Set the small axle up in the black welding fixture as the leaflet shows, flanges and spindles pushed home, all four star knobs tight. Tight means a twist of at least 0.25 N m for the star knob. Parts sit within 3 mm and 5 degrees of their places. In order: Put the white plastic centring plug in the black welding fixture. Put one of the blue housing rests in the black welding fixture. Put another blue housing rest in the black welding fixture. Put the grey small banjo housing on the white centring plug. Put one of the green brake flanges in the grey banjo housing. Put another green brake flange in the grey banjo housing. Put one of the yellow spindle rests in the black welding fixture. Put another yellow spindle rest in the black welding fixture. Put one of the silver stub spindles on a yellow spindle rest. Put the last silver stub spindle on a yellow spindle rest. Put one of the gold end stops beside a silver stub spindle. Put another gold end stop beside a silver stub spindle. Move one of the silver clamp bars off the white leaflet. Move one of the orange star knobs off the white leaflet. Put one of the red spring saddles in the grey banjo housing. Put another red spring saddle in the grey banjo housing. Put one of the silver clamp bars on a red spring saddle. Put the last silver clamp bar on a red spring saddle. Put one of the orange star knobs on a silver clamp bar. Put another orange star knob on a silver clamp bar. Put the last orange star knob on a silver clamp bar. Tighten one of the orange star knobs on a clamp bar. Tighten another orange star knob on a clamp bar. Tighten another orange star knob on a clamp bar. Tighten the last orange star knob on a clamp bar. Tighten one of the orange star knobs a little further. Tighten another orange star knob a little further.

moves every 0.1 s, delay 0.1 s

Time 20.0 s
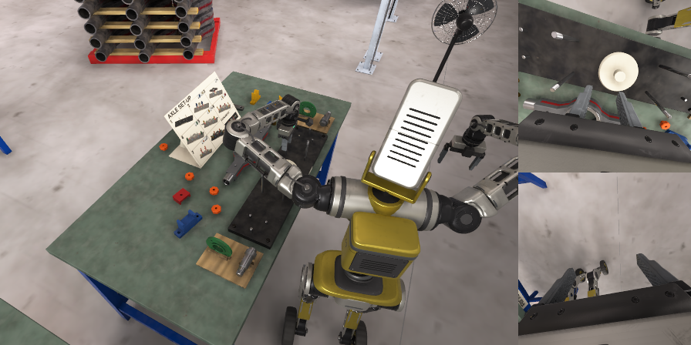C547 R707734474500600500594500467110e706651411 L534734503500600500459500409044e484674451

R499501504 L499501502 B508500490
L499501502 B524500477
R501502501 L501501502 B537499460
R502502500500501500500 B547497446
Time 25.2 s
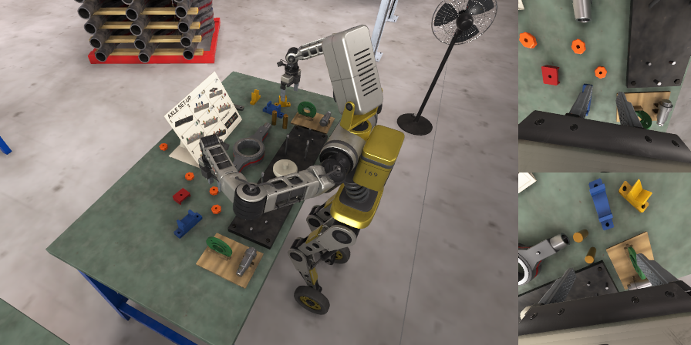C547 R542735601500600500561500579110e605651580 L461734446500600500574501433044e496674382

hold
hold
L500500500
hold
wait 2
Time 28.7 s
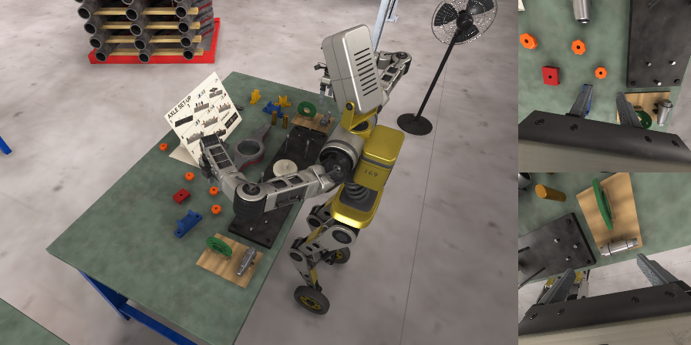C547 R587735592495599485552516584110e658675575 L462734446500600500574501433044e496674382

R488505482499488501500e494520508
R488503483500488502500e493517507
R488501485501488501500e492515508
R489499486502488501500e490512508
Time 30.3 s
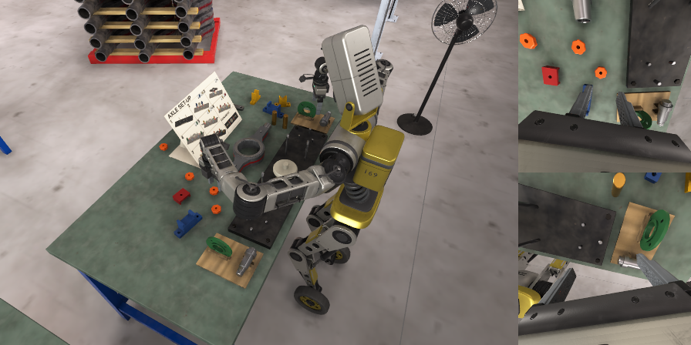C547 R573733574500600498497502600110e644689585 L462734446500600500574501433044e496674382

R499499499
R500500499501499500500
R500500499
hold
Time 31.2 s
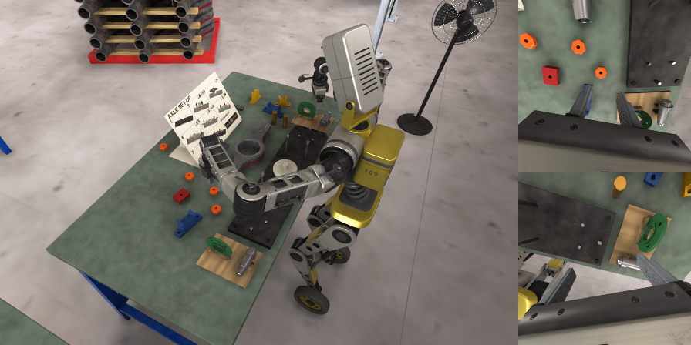C547 R572732574500600500496500600099e642688586 L461734446499600500574501433052e496673382

R471513528500510500500 L485511493
R468515531500512500500 L482513491500499500500
R466516533500513501500 L480515489500499500500
R466516533501513501500 L479516488500499500500
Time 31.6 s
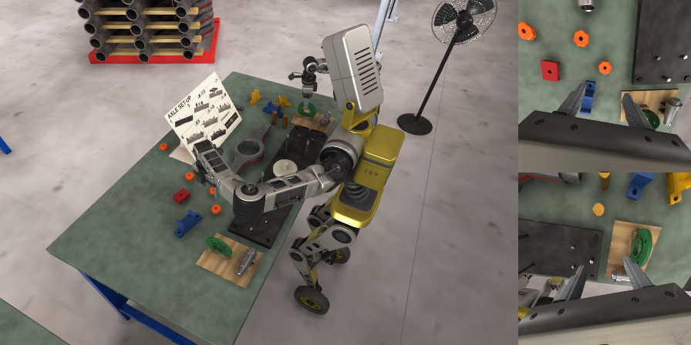C547 R559738586500600500511500599066e631691589 L455739442500600500575500434066e495675383

R466515533501512500500 L479516488500499500500
R466515533500512500500 L479515489500499500500
R467516533500513501500 L478515489500498500500
R467516533501513501500e462504499 L479515488
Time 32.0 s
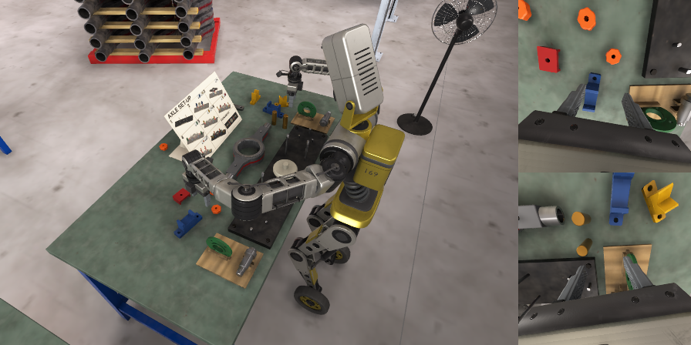C547 R544745600500600499530501596066e615695591 L446746437500600500576500435066e494678385

R466515533501512500500 L480515489
R466514533501512500500 L481514490500499500500
R468515531501512501500 L484512491
R474511525501509501500 L488509494500499501500
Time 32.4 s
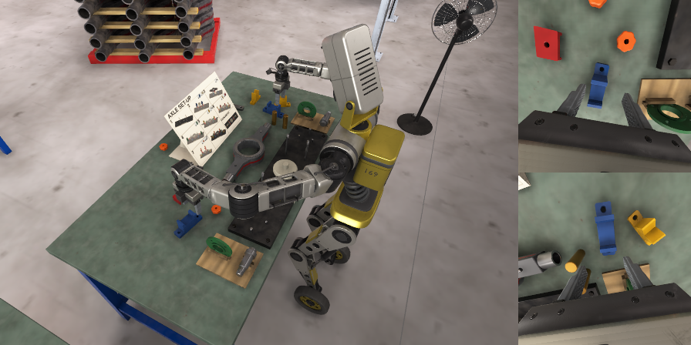C547 R528753616500600499549501587066e591698588 L436754432501600500578500437066e491682389

R482507518501506501500 L492505496
R491503510 L496502497
R497501504501501500500
hold
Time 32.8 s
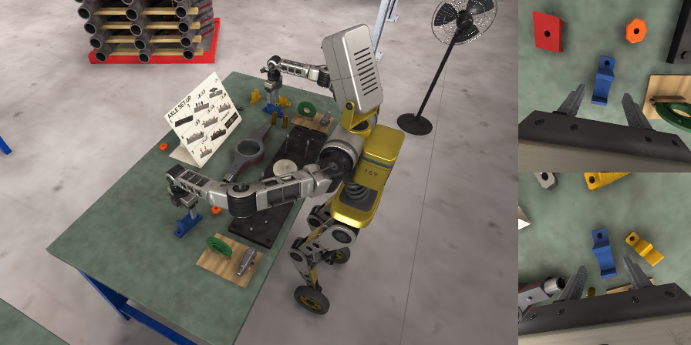C547 R522756622500600499556501583066e583698584 L433756430500600500578500437066e491683390

hold
R499509499501499500500 L499510501499499500500
R499520498501498500500 L499520503
R499527498 L499527502e496509508
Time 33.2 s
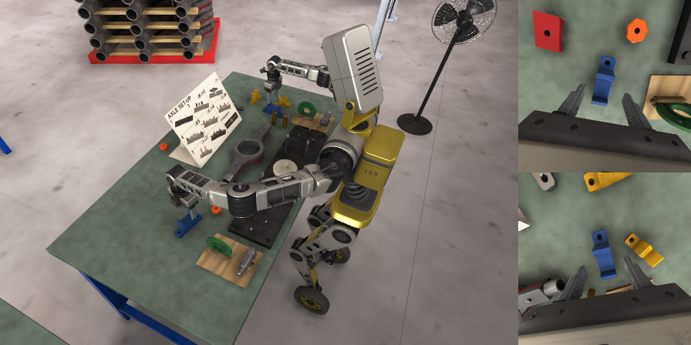C547 R521757623500600500556500583066e582699584 L433757430500600500578500438066e490684391

R500528500 L499529501e497508508
R500525500 L500525500
R500519500 L500519500
R500510500 L500510500
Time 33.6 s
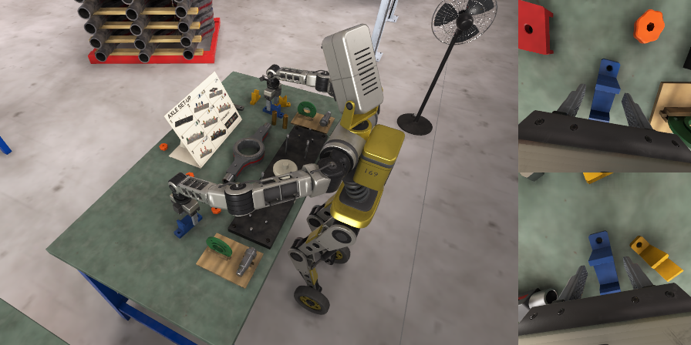C547 R521769622500600500555500584066e580704582 L432769431500600499578500438066e489688394

hold
hold
R500500500500500501460 L500500500500500500460
R500500500500500500460 L500500500500500500460
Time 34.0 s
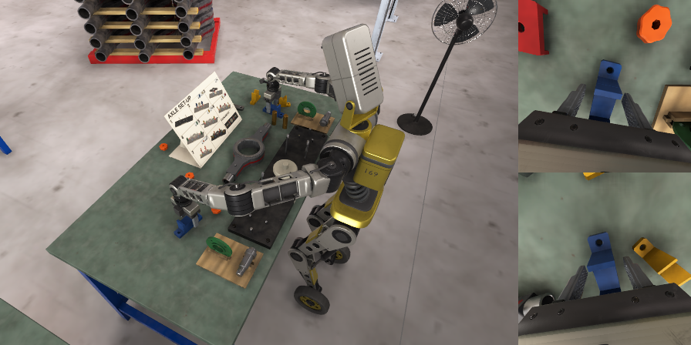C547 R521771622500600500555500584066e580705582 L433771431500600500578500438066e489689395

R500500500500500500460 L500500500500500500460
R500499500500500500490 L500500500500500500490
R500499500500500500490 L500500500500500500490
R500499500500500500490 L500500500500500500490
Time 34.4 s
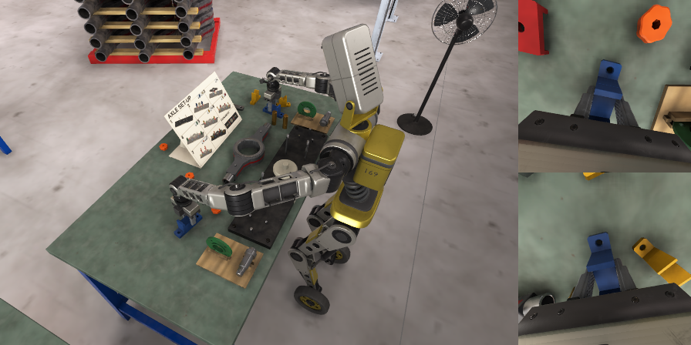C547 R521772622500600500555500584036e580705582 L432772431500600500579500438036e489689395

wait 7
R500498500
hold
hold
R500489500 L500491500
R500477499 L501481501500502500500
R501463497 L507469504500508500500
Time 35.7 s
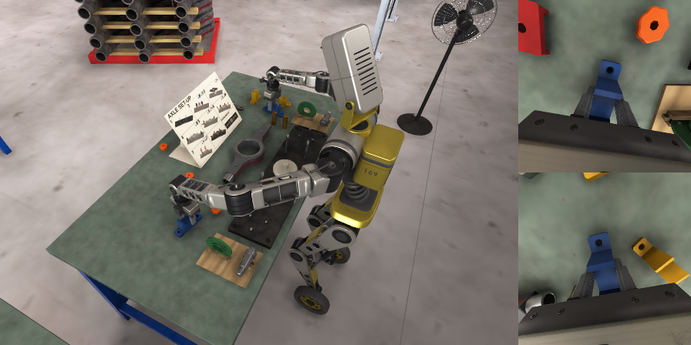C547 R521769622500600500555500584036e581704582 L433769431500600500578499438036e489688394

R502453492500499500500 L515461507500514500500
R504452483 L525463513500518500500
R506458473500499500500 L534470517500519500500
R508468463 L538476519500519500500
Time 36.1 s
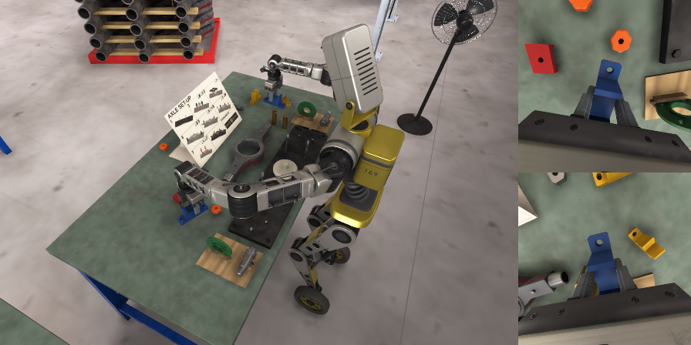C547 R522750617500600501554499584036e587697586 L441755435500600499562499422036e491682389

R510477455499499500500 L539479520500520500500
R511485451 L540481521500520499500e505489494
R511488450499499499500 L541481521500520499500
R510489450 L541480521500520500500
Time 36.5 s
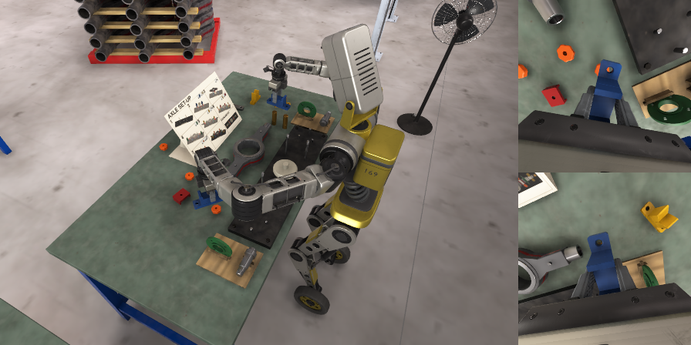C547 R527741597499600501553499585036e598695590 L458746444500600499536499407036e494678384

R510489449499499500500 L540481521500519500500
R511490449 L540481521500519499500
R511490449499499499500 L540481521500520499500
R510489449499499499500 L540480521501520500500
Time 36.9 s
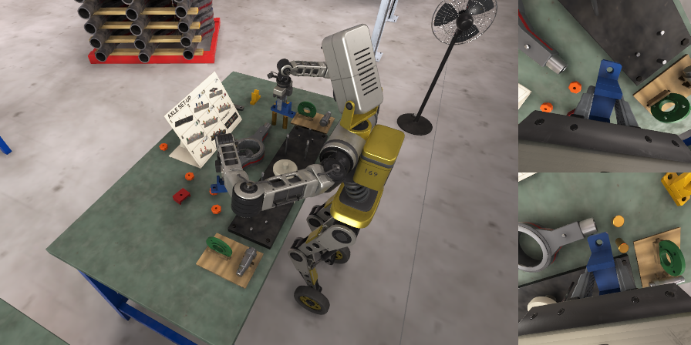C547 R531736575499600501552499586036e601694590 L476738454500600499507499400036e495674384

R510489449 L541481521501519500500e497486513
R510489449499499500500 L540481521500519500500e496484517
R510489449 L540481521500520500500e496484521
R510489449e480489496 L540484521500520500500e496484523
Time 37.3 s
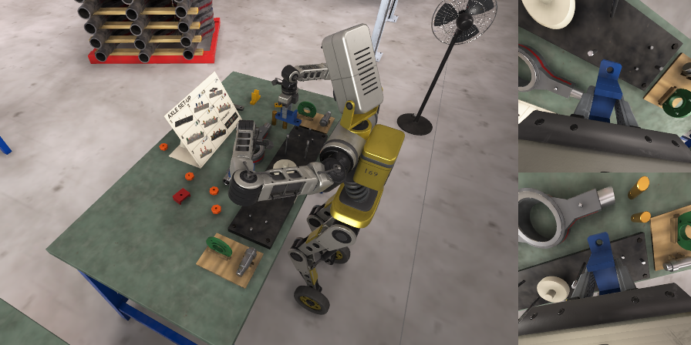C547 R536732554499600501550499586036e598694590 L493730463500600500477499403036e493669390

R510489452499499499500e478482495 L539488519500518500500
R508491461e479487494 L530496515500514499500
R506494472e483494494 L519503510500510499500
R502497484 L508504505501505500500
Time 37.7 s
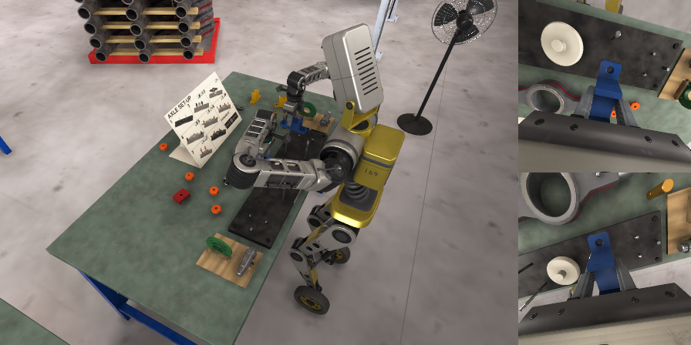C547 R540728535500600501550499587036e589688587 L508727471500600499453499411036e491663401

R500498494 L502501501501502500500
R500498499
hold
B499500501
B491500509
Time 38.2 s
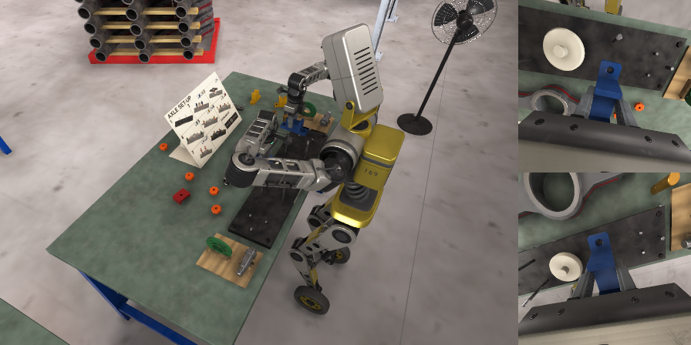C547 R541727533500600500550500587036e586688586 L509728471500600500450500413036e491663402

B480500521
B474499527
B479499521
hold
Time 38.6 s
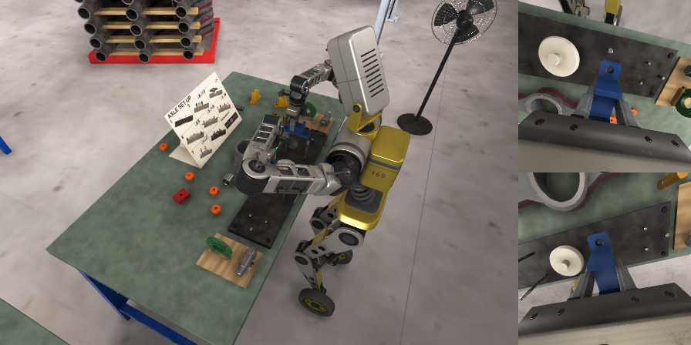C547 R543727526500600500545500589036e586688582 L515728463500600500455500411036e500663393

hold
hold
hold
hold
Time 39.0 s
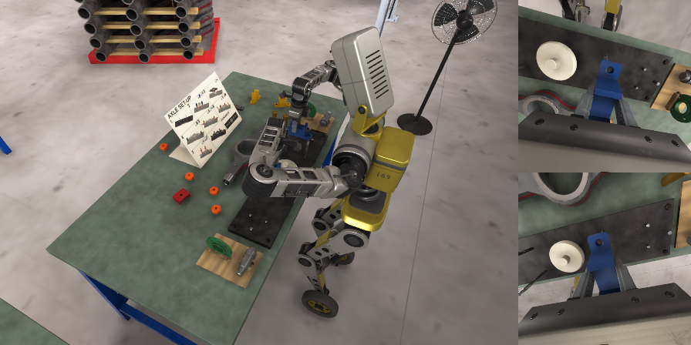C547 R544728525500600500544500590036e586688581 L517728461501600500456500410036e503663391

hold
hold
hold
R502499501 L506497501
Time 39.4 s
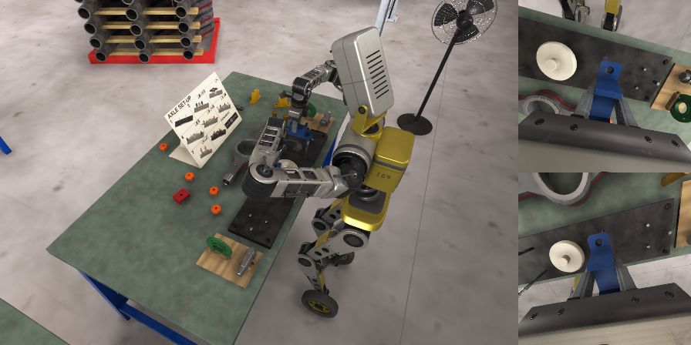C547 R544728525500600500544500590036e586688581 L517728461500600500456500410036e503663391

R503501503 L511496502
R502505503 L510502502500500501500
R501507501 L506508502
R501505500499500499500 L502507501
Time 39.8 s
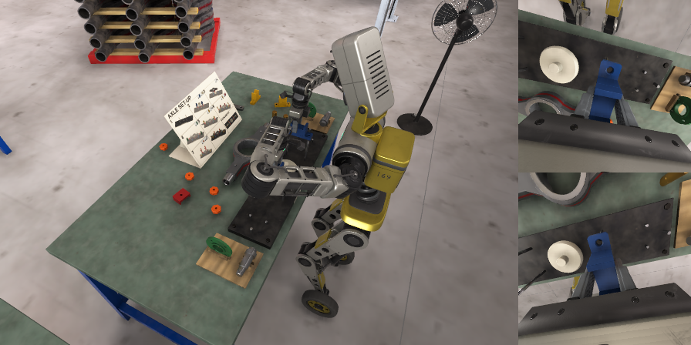C547 R545729526500600500544500590036e588689582 L520728462500600500457500410036e503663393

L500502500
hold
R500498499
hold
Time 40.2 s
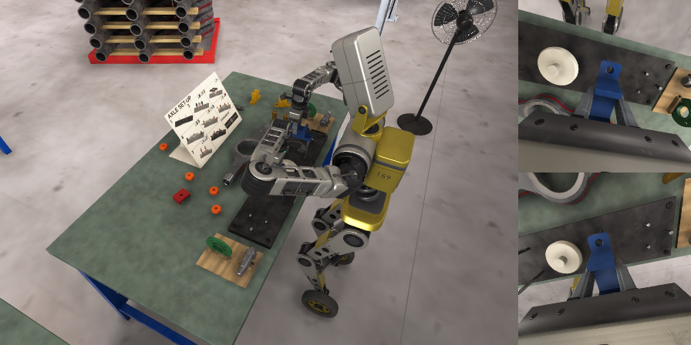C547 R545730526501600499544500590036e588690582 L521730462500600500457500410036e502663393

R500501500501501500500 L500501500
R500503500 L500503500501499500500
R500504499 L500504500
R500504499 L500504500
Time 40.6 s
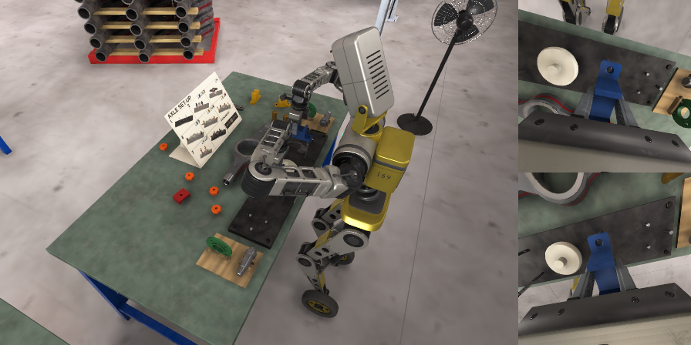C547 R545731526501600500545500590036e588690582 L521731462500600500457500410036e502664393

R500504500 L500504500
R500504500 L500504500
R500504500 L500504500
R500503500 L500503500
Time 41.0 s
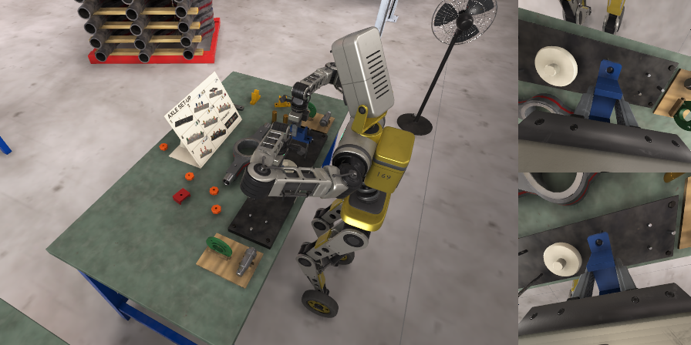C547 R545734525501600500544499590036e588691582 L521734462500600501457500410036e502666394

hold
hold
R501500500 L501500499
R501509500 L501509499
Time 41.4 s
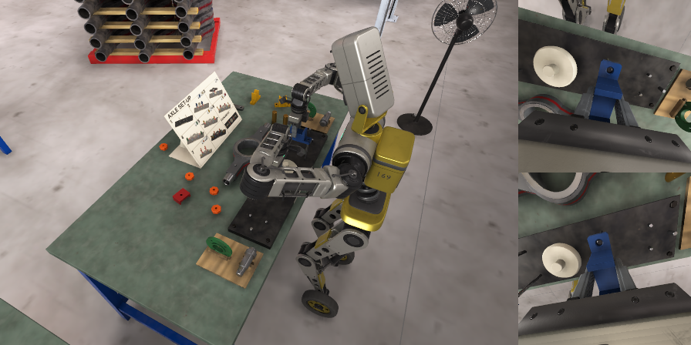C547 R545735525501600500544500590036e588692582 L521735462500600501457501410036e502666394

R501519500 L500519500
R500527500 L500527500e495511506
R500530500 L500531499e496512509
R501532500499500500500 L500533499500500501500e495514509
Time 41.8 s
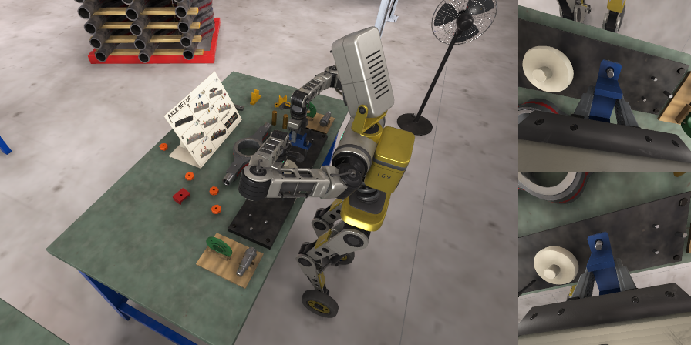C547 R545745526501600500544499590036e589696582 L521745462500600501457500410036e500669395

R501532500 L501533499e495516510
R500531500 L501531499
R500529499 L500528500500500500500
R501522499 L500522500
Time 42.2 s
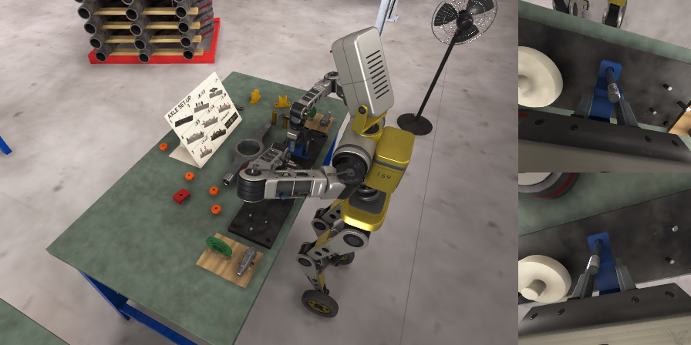C547 R545760526501600499544500590036e591703582 L521759462499600501457500410036e498676399

R501514500 L500514499
R501506500 L500506499
R501501500500499500516 L500502499500500500516
hold
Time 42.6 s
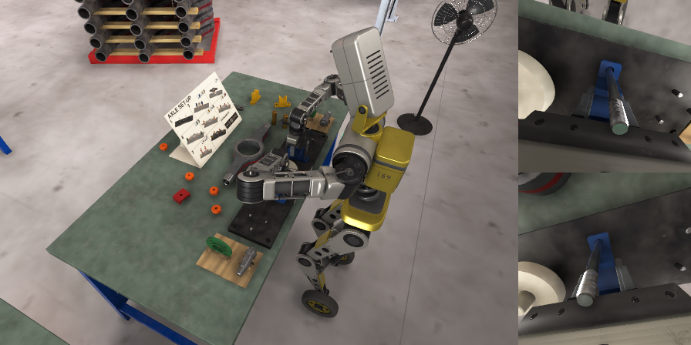C547 R545765526500600499544500590038e591706581 L521765462499600501457500410038e497681400

R500500500
hold
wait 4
R500501500
hold
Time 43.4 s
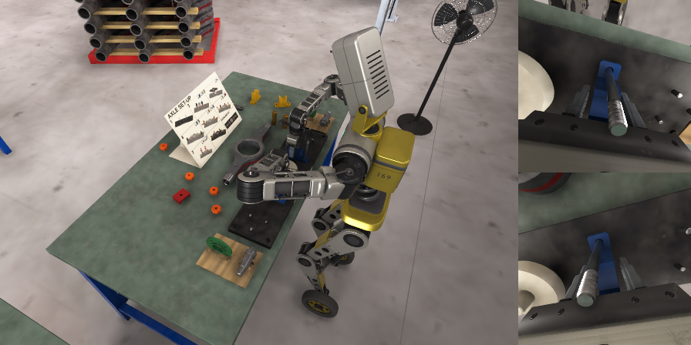C547 R545765526501600499544500590052e591706581 L521765462499600500457500410052e497681400

hold
hold
R500493500 L500490500
R500484500 L500478501
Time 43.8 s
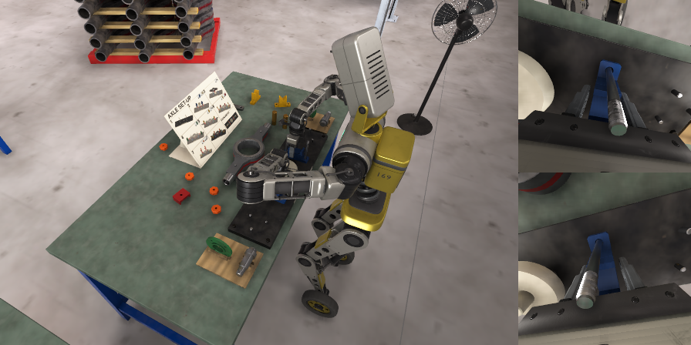C547 R545765525501600499544500590052e591706581 L521765462499600500457500410052e497681400

R500474500 L500465501500495500500
R497469501500497500500 L499457501500490500524e506476491
R484476506500487500500 L493454505500483500500e507473494
R471487512500478500524 L486456510499477500500
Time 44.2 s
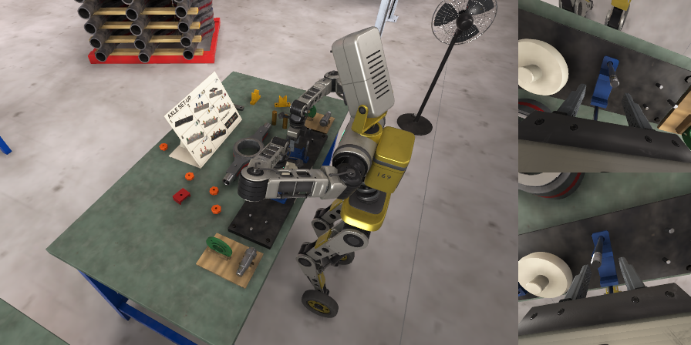C547 R544754526500600499539500592052e590702582 L520748463499600501467500406076e499673397

R464496514500473500500 L475466517499474499500
R463501515500472500500 L467477523500474499500
R464504518500472501500 L462489526500474500500
R467505522500472501500 L459498528500475500500e497499524
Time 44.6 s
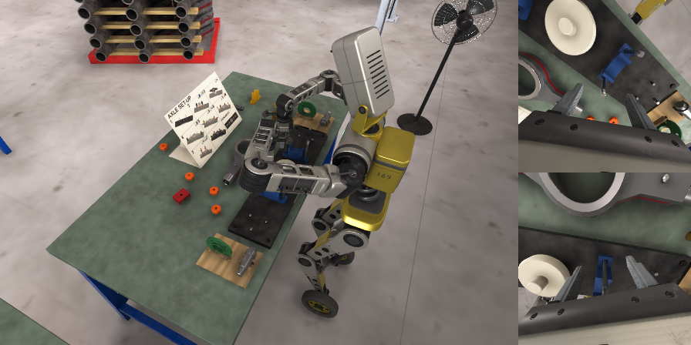C547 R528752532501600499500501600076e584699579 L508735471500600500506500400076e500666399

R471506527500472501500 L459502529500475500500e497501527
R475506531500472501500 L459502528500474501500e497504528
R480506534500472501500 L459504528500474501500e498506530
R484505536500472501500 L459507528501475501500e499508532
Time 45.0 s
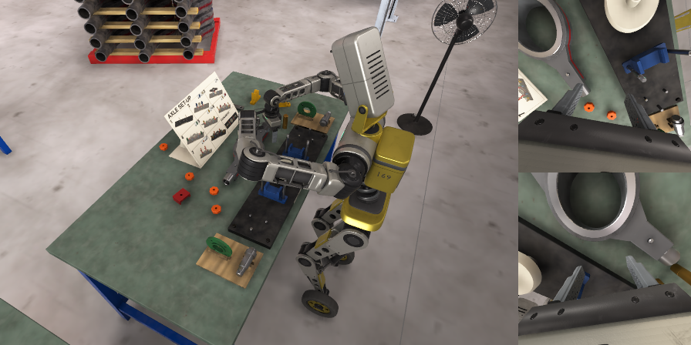C547 R516755545501600499459501591076e580699577 L490735483500600499544499410076e499667411

R487505538500472501500 L462517525501475501500
R489505538501472501500 L468527521500474500500
R492505537501473500500 L477538515500474501500
R494504535500475500500 L485543510500476501500
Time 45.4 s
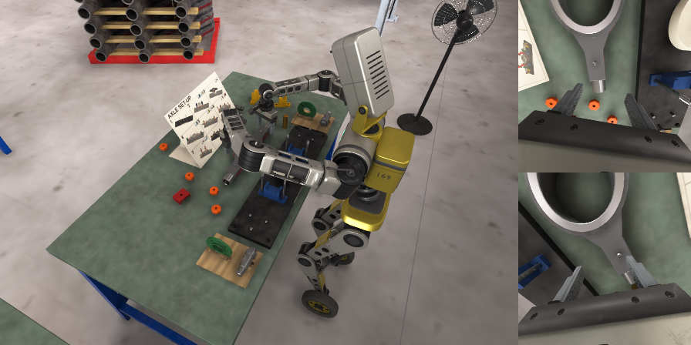C547 R510757561500600499425500566076e581699578 L475744493501600499575499434076e498673425

R496503527500481501500 L492538505500481501500
R497502519501487501500 L497528502500487501500
R499501510501493500500 L499514500501493501500
L500505500
